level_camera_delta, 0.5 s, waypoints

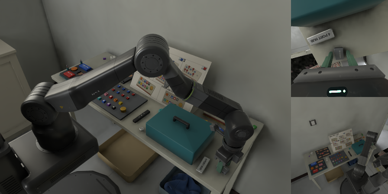R 302 736 488, 0 100 0, 78 0 62, 43. Base. Camera 759, -1 62 78, 100 1 0

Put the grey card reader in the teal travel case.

R500506500500500500460 B500500500
